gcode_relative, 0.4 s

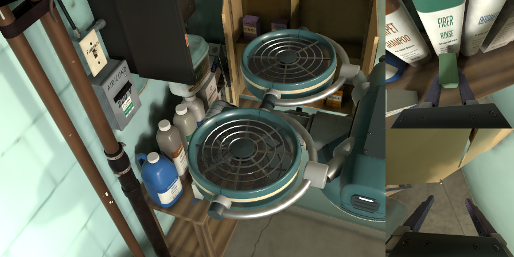R 293 -16 1179, 1 17 -99, 88 -46 -7, 80. L 152 569 884, 19 67 -72, 96 -28 0, 31. Camera -690 8 2107, 57 41 -71, 43 -89 -17

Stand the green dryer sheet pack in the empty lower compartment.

T2 G91 G1 X4.7 Y-15.3 Z50.7 A-0.1 B0.1 C-2.1 S0.0
